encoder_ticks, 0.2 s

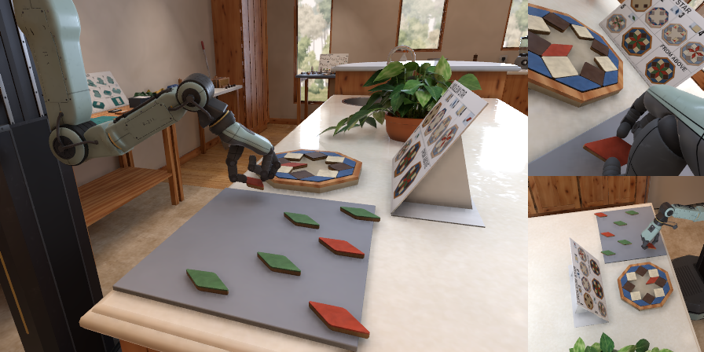R joints -1 -7 124 11 -82 -17, 498 62 969, 0 -1 -100, 94 33 0, 19, tips 23 30 129, 23 81 131, 8 54 76, -14 52 68. Torso joints 772. Base. Camera 692 -722 1297, -20 91 -36, 98 20 -3
2038,1968,3460,2169,1117,1858,19,23,30,129,23,81,131,8,54,76,-14,52,68,772,0,0,2048

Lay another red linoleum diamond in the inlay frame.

1929,1996,3429,2080,1141,1996,4,22,36,127,24,75,128,8,53,76,-14,52,68,772,0,0,2048
